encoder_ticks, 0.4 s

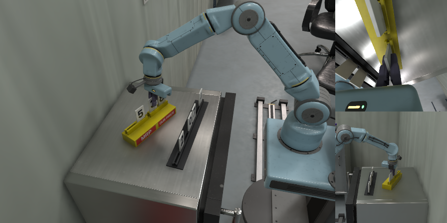R joints 6 36 19 84 -21 66 108, 637 92 90, 7 16 -99, 91 -41 0, 4. Torso joints 460. Camera 327 833 717, 24 -72 -65, -96 -27 -6
2111,2460,2265,3001,1804,2797,3275,4,460

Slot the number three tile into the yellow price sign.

2110,2463,2263,3007,1808,2786,3278,0,460
